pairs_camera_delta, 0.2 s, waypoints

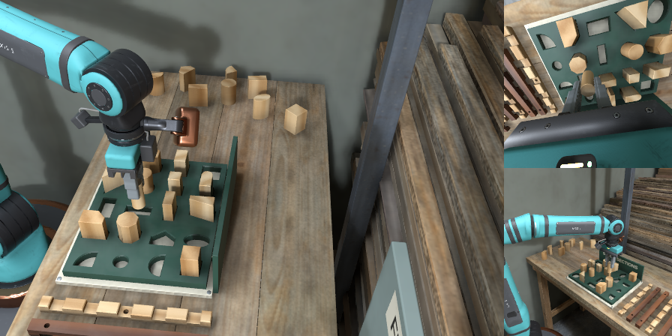R -213 34 925, -3 74 68, 8 -67 74, 24. Camera 791, 4 -75 -67

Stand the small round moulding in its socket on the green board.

position x=-19 y=+52 z=-37 rotation rx=-0.5 ry=-0.2 rz=+0.2 grip=-23
